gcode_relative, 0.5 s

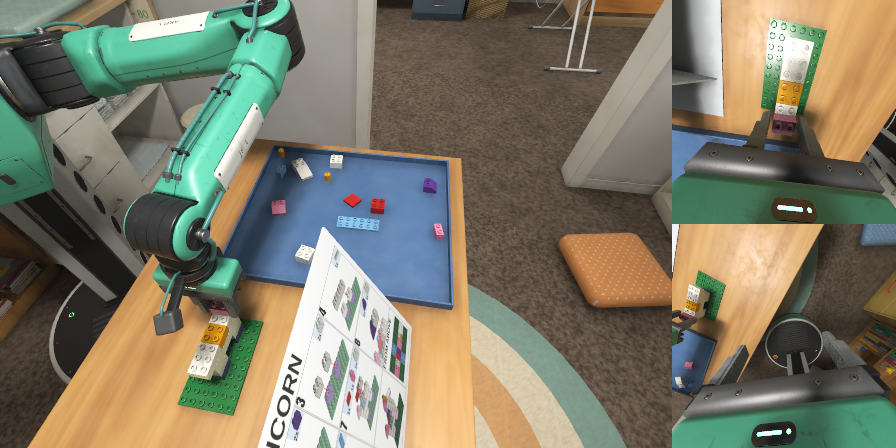R 499 11 1102, 0 0 -100, 0 -100 0, 110. L 537 330 880, 0 0 -100, -63 -77 0, 40. Base. Camera 865 385 1398, -57 29 -77, 49 87 -3

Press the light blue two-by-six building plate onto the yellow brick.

T2 G91 G1 X-1.1 Y2.3 Z30.2
